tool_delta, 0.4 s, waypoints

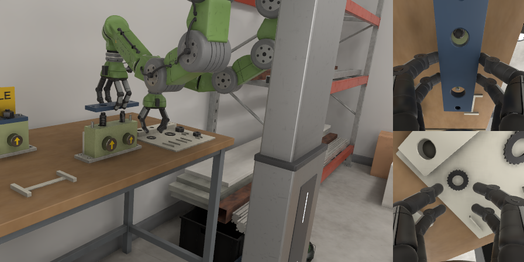R -147 381 1440, 0 100 0, 94 0 35, 42, tips 19 -29 147, 18 29 147, -18 29 146, -18 -29 147. L -271 252 1240, 0 100 0, 82 0 -57, 49, tips 18 33 146, 18 -32 146, -18 -32 146, -18 33 146. Base. Camera 426, 2 25 97, 100 -9 0

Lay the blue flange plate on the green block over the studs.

R500500500t500501500i500499500m500500500r500500500 L500499520500500500485t500473491i500539484m500538485r500460484 B500500500
